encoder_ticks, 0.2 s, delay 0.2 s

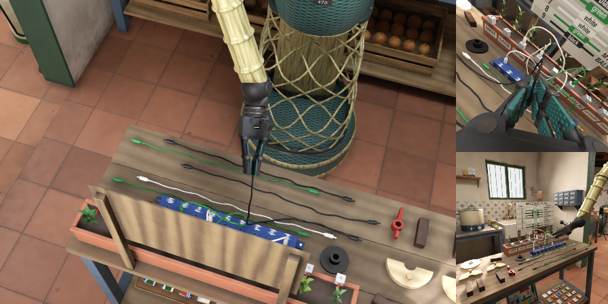R joints 136 13 17 122 15 42 136, 800 -133 980, 82 8 -56, 23 -95 20, 11. Torso joints 642. Base. Camera 1556 -58 2308, -51 -10 -85, -18 98 0
3592,2194,2245,3436,2221,2525,3595,11,642,0,0,2048

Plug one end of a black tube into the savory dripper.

3488,2191,2291,3342,2203,2720,3663,5,642,0,0,2048
